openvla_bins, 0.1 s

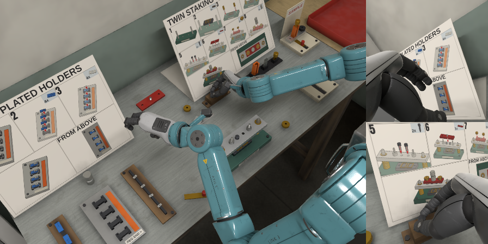R 104 -102 1263, -60 44 67, 8 -80 59, 1, tips 15 36 125, 15 61 125, 6 44 74. L -110 21 1025, -40 22 89, 85 45 27, 49, tips 15 -15 124, 21 -79 125, 4 -79 125. Base. Camera 1006, -2 -59 -81

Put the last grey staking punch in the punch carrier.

128 127 126 128 128 128 1 128 130 127 128 127 127 128 128 128 128 128 128 128 128 128 132 128 128 128 128 128 128 128 128 128 128 128 128
